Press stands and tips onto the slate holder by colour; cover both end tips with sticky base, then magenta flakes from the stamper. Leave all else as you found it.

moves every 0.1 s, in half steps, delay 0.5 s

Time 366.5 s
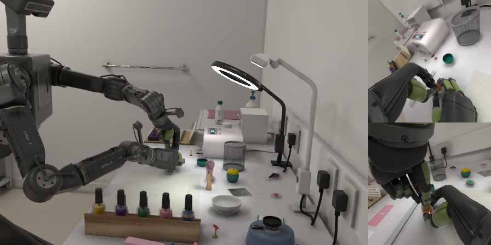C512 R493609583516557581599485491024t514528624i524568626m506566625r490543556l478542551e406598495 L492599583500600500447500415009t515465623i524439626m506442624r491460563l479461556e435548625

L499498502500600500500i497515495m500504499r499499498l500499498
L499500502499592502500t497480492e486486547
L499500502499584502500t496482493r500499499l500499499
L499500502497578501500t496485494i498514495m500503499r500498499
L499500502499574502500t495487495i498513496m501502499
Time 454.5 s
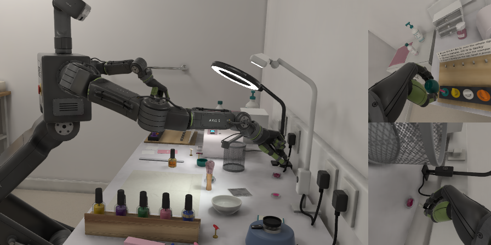C512 R590599563567567468543501590002t515538625i524554626m506556625r490543556l478542551e479554528 L474578716502600494409499459034t515479624i524430625m507430625r490457556l478458551e382538744

R469460523505494498500 L504486487475490510500
R452444534506490496500 L506482483468488511500
R440438546506488496500t502516494i498490496 L504484482468488511500
R432434553509488495500 L503482484468486511500
R431436555511486496500t503519493i497489496 L505484485470486512500
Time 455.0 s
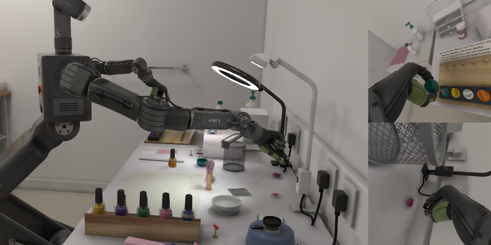C512 R590599563567567468543501590002t515538625i524554626m506556625r490543556l478542551e479554528 L474578716502600494409499459034t514479624i524430625m507430625r490457556l478458551e382538744

R427446558512486497500t503521492i497488495m499491496 L505484485470486512500
R425460562515488501500t503522491 L506486483468488511500
R424478565521490503500e485494481 L504486482468488511500
R420492568525492508500 L503486484468488511500
R419500570527492509500t503515494i497492496m501494497 L503486484470486512500
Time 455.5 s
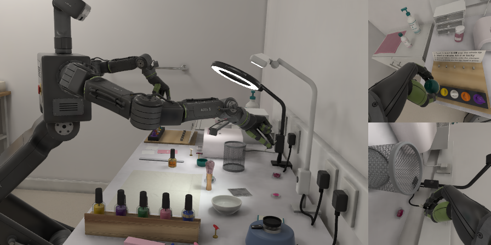C512 R577585573572566478535494594002t515538625i524554626m506556625r490543556l478542551e474551518 L475575710494594468415478453034t514479624i524430625m507430625r490457556l478458551e386538744

R420502568527492509500t503515495 L503486484470486512500
R420502568527492509500 L504486482470486512500
R422502569527492509500i498491497 L504486482468488511500
R421502571527492509500 L503486481469488509500
R422500569527492509500 L503486481468486511500
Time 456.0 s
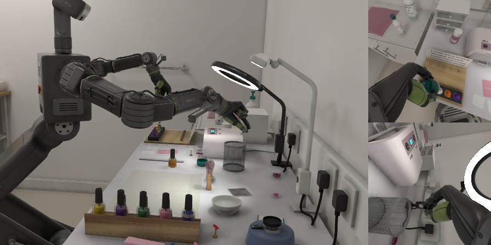C512 R557577591572569496525479594001t514539624i525554626m505556625r490543556l478542551e469549512 L477570705489580441424455453034t514479624i524430625m507430625r490457556l478458551e390538743

R425486568523494511500 L503486481470486512500
R428472570520496514500 L503486481470488512500
R434456570519498516500 L503488481468488511500
R440446569518500518500 L503488481468488511500
R442440565515500519500e536516558 L503488479470486512500
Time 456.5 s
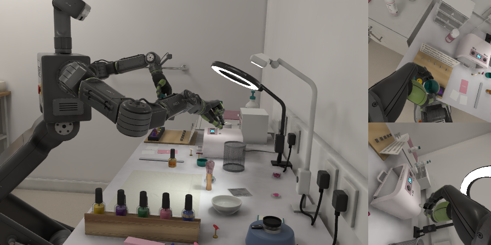C512 R536578610566573519521458588002t515538625i524554626m507556625r490543556l478542551e466555511 L478566699490558419436434460034t514479624i524430625m507430625r490457556l478458551e393541742

R442442565515500520500e538512563 L502486479470486512500e496508500
R441442567515500519500e537512574 L502486479468488511500
R441440567515500519500 L502486479469488509500
R442442565515500519500 L502488479471486510500
R442442565515500519500 L502488479470486512500
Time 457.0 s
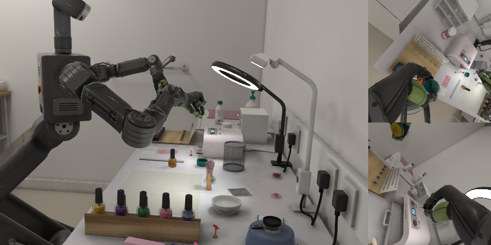C512 R518570629556575535525444579002t515538625i524554626m507556625r490543556l478542551e470565520 L480562694495532405448418475034t514479624i524430625m507430625r490457556l478458551e393544741

R444448564515500519500 L501486476468488511500t503469490i498514497
R451458563513498515500 L501488476468488511500
R466478557509500509500 L502488477470486512500
R482494547 L502486479472488511500
R494502526 L501490485481492506500
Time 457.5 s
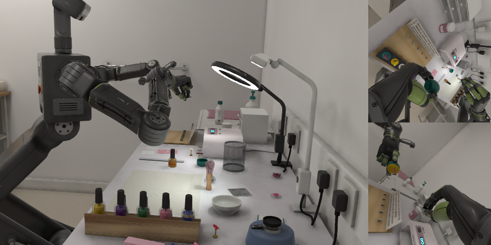C512 R502555647542578546536439571002t515538625i524554626m507556625r490543556l478542551e480568540 L481558688506504400460409494034t514479624i524430625m507430625r490457556l478458551e392548741

hold
hold
hold
hold
hold
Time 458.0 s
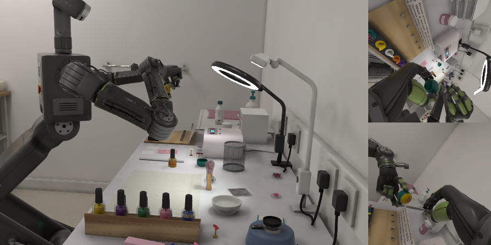C512 R491546663533578553543438565002t515538625i524554626m507556625r490543556l478542551e484569562 L482554683517479404469406515034t514479624i524430626m507430625r490457556l478458551e389553741

hold
hold
hold
R500498496 L499498493
hold
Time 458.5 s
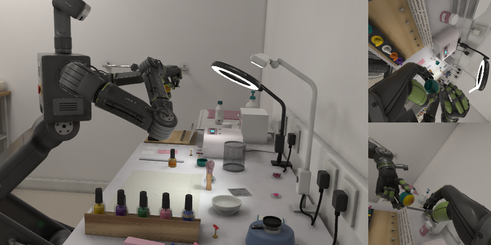C512 R491547665533578553543437565002t515538625i524554626m507556625r490543556l478542551e483569563 L483553682520474406470407520034t514479624i524430626m507430625r490457556l478458551e389553741

R500498496t504516494
hold
hold
R495506515497512496500
R490514529496524494500
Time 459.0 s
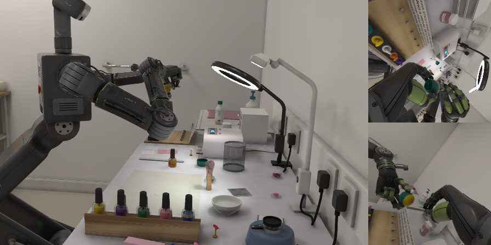C512 R491547665533578553543437565002t515538625i524554626m507556625r490543556l478542551e483569563 L483553682520474405470407519034t514479624i524430626m507430625r490457556l478458551e389553741

R490510531499520493500m499493497
R492504521500510496500t502515494
R496500509
R498498499500502500500m499494497
R497496492
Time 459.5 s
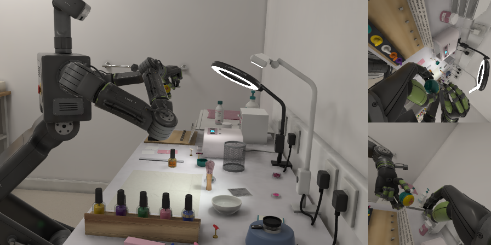C512 R492548666535578552544437564002t516538625i524554626m507556625r490543556l478542551e483569565 L483553681520474405470407519034t514479624i524430626m507430625r490457556l478458551e389553741

R495494491 Lt504469489
R495494496
R495496502
R494498504
hold
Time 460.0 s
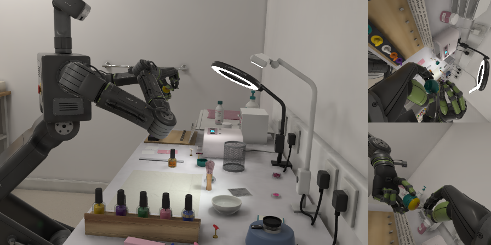C512 R490549671542577547548437560002t515538624i524554626m506556625r490543556l478542551e482571574 L483553682520474405470407519034t514479624i524430626m507430625r490457556l478458551e389553741

R497500492
R497504488e503500486
R495508491
R494508499
hold
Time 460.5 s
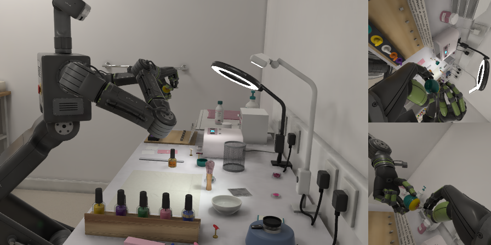C512 R490549670543577547549437560002t515538624i524554626m506556625r490543556l478542551e482571574 L483553682520474405470407519034t516478624i524429626m507430625r490457556l478458551e389553741

R496502498
R499502493
R499504488
R499508493 Lt502470490m499517493
R497510501
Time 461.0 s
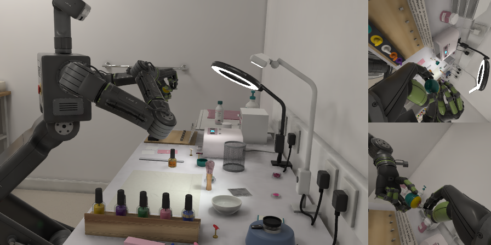C512 R489550670543577547549436560002t515538624i524554626m506556625r490543556l478542551e482571573 L483553681520474405470407519034t516478624i524429626m507430625r490457556l478458551e389553741

R498506504
R498500499
R499496493
R496494489
R494494495
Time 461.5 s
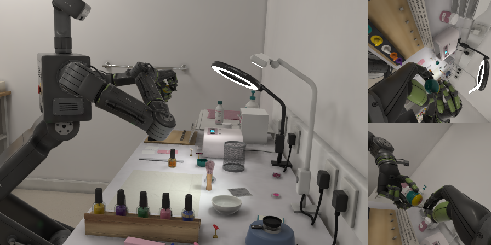C512 R488552669543577547549437560002t515538624i524554626m506556625r490543556l478542551e482572572 L483553682520474405470407519034t516478624i524429626m507430625r490457556l478458551e389553741

R492496503
hold
hold
R499496493 Lt501470490i499515496
R496494489
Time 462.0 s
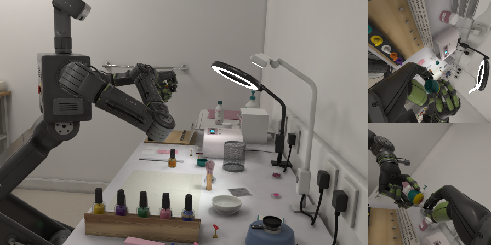C512 R488553669543577547549437560002t515538624i524554626m506556625r490543556l478542551e481573571 L483553682520474405470407520034t516478624i524429626m506430625r490457556l478458551e389553741

R494494495
R494496504
hold
hold
R499496493
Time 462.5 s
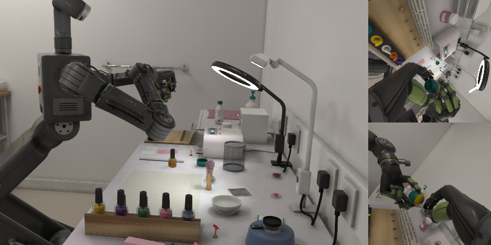C512 R487552669543577547549437560002t515538624i524554626m506556625r490543556l478542551e481573572 L483553682520474405470407520034t516478624i524429626m506430625r490457556l478458551e389553741

R501494489502498501500
R511486483501492503500
R521480479501486503500
R527476477502482505500
R523478480502484505500
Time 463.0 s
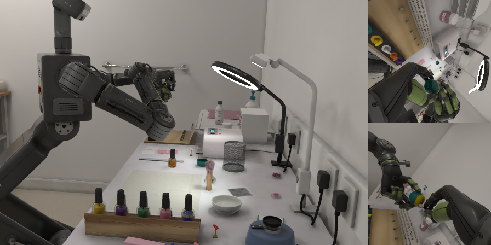C512 R486552669543577547549437560002t515538624i524554626m506556625r490543556l478542551e481573573 L483553682520474405470407520034t515478624i525430626m506430625r490457556l478458551e389553741

R512484488501490503500
hold
R499498497
hold
hold
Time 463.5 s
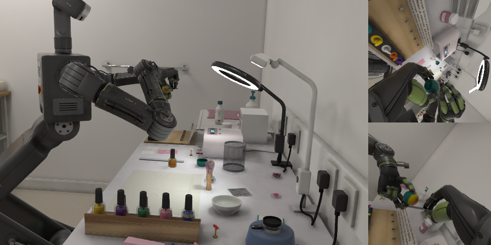C512 R490549666536578551545437564002t515538624i524554626m506556625r490543556l478542551e483570566 L483553682520474405470407519034t515478624i525430626m506430625r490457556l478458551e389553740

hold
hold
R503494475 L497502496512508493500
R510494452 L495504496523514485500
R524508441496500494500 L495504493529518481500
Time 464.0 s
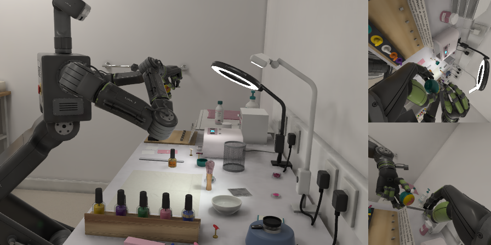C512 R491547665533578553543438566002t515538624i524554626m506556625r490543556l478542551e484569563 L483553682520474405470407519034t515478624i525430626m506430625r490457556l478458551e389553741

R537526438491500487500e488492419 L495506493529518481500
R545538440487500485500t502515495 L495508493529518481500
R547542441486500484500 L494506495528518483500
R546542442486500484500 L494506495528518483500
R546540442486500482500 L494506495529516481500
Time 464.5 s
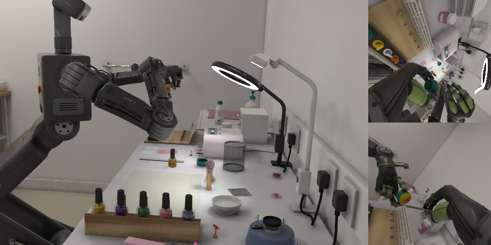C512 R493546660533578553543438565002t515538624i524554626m506556625r490543556l478542551e483569558 L482555681514481403466407513034t515478624i525430626m506430625r490457556l478458551e390553740

R546540442488500483500 L493506492529516481500e511478501
R546542442487500485500 L493504492528518483500t503469490
R548542443487500485500 L492506494528518483500
R547542445486500484500 L493506492529516481500
R545542444486500484500 L492506494529516481500
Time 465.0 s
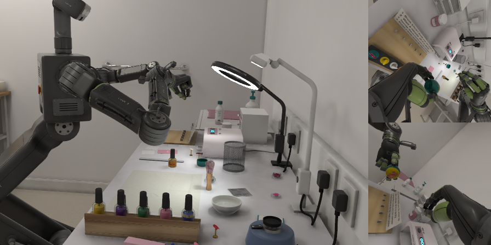C512 R503555646543578545535440572002t515538624i524554626m506556625r490543556l478542551e478567536 L480557680498504400452412498034t515478624i525430626m506430625r490457556l478458551e394549740

R542538447487500485500 L492506494528518483500
R536532453491500487500 L490506493528518483500
R527524467494500490500 L491506491528516483500
R513512482496500494500 L491506491529516481500
R503502495 L490506493528518480500
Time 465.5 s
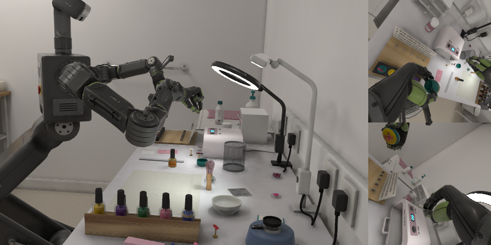C512 R518568629555576535526445579002t515538624i524554626m506556625r490543556l478542551e470563520 L478561678484535407435426483034t515478624i525430626m506430625r490457556l478458551e397545740

L490506493527518482500
L490508493528518483500
L491508491528516483500
L491508491529516481500
L489506490529518481500
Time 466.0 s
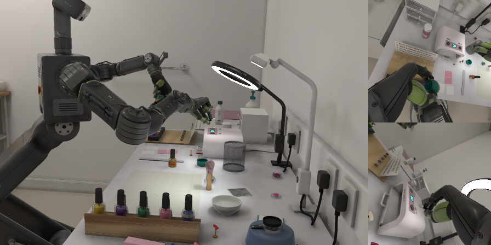C512 R527576618563572529520449583002t515538624i524554626m506556625r490543556l478542551e465560513 L476564677479558421422442477034t515478624i525430626m506430625r490457556l478458551e398542740

L489506490528518483500
L489508490527518482500
L489510490527518482500
L488510492529516481500
L489510490529516481500t504470491i497515496e502492501
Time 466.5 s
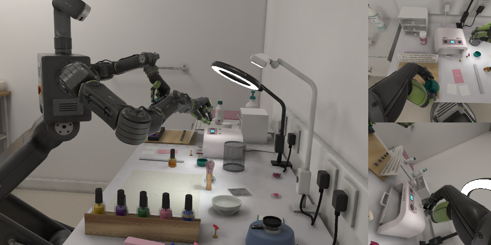C512 R527576618563572529520449584002t515538624i524554626m506556625r490543556l478542551e465560513 L474568676481582446409464479034t515478624i525430626m506430625r490457556l478458551e399540740

L489508490528518483500e505488498
L491512491526516484500
L490522493520512487500
L491534496512508493500
L492542498506504496500
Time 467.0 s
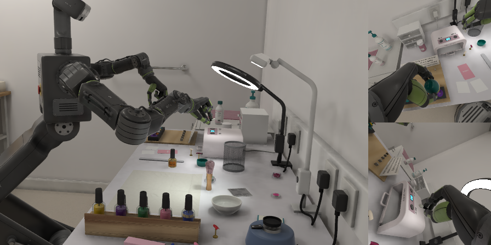C512 R527576618563572529520449584002t515538624i524554626m506556625r490543556l478542551e465560513 L472572675489595472402485488034t515478624i525430626m506430625r490457556l478458551e399539739

L496544500
L497528501
Lt502469490m499516494
hold
hold
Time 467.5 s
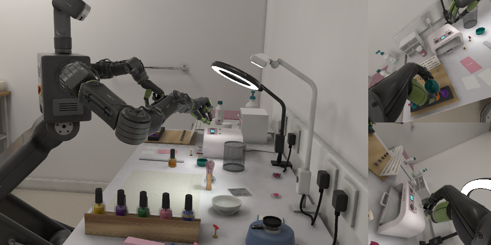C512 R527576618563572529520449584002t515538624i524554626m506556625r490543556l478542551e465560513 L470576673499600492400499498034t516479624i524430626m506430625r490457556l478458551e400539739

hold
hold
hold
hold
hold
